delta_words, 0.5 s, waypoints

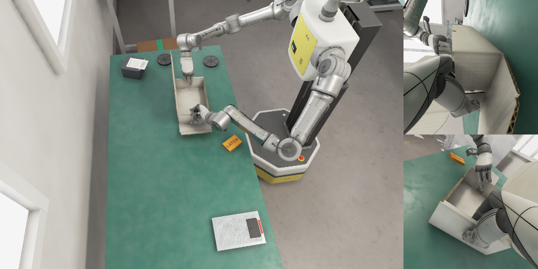R -53 1245 1166, 0 100 -10, 10 -10 -99, 1, tips 16 37 134, 18 58 133, 7 51 67, -11 46 60. L -42 1260 913, -73 68 4, 5 12 -99, 11, tips 15 -31 134, 19 -70 136, 7 -47 77, -11 -45 68. Base. Camera 1296, 1 84 54, 100 -1 0

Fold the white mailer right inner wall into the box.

R right 1 down 7 away 3 cw 1 close 1t503523492i503486494m500497501r500500500 L up 34 away 5 cw 1 tipright 5 open 1t500500500i498499500m500499513r500501504 B500500500
